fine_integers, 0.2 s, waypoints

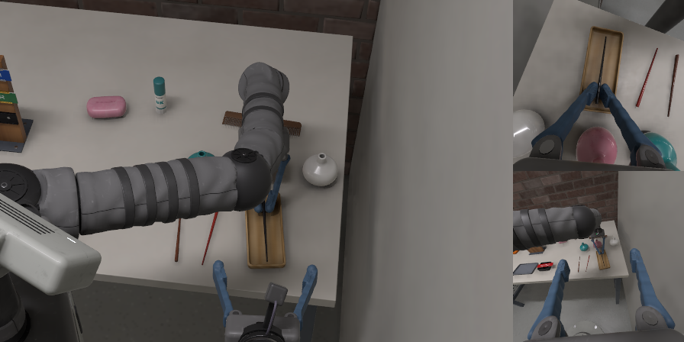R 385 74 334, 33 87 -35, 94 -35 1, 124. L 505 411 22, -13 -48 -87, -97 26 0, 5. Camera 136 -556 1431, 21 59 -78, 95 -31 3
38459,7439,33385,-17723,-12368,-12325,12400,50482,41142,2229,16413,-21328,4382,486

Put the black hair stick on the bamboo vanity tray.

38465,7436,33396,-17721,-12368,-12332,12400,50487,41147,2273,16286,-21309,4415,1361
